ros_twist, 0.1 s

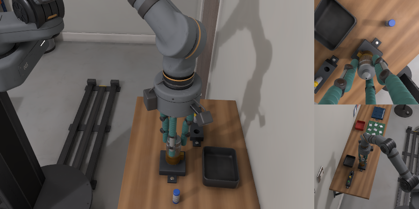R 583 -197 94, 0 1 -100, -15 -99 -1, 37. Camera 569 -669 637, -4 75 -66, 100 6 0

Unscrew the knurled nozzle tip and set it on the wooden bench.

twist: {linear: {x: 0.000, y: -0.001, z: 0.000}, angular: {x: 0.02, y: -0.06, z: 1.99}}
gripper: {position: 0.000}
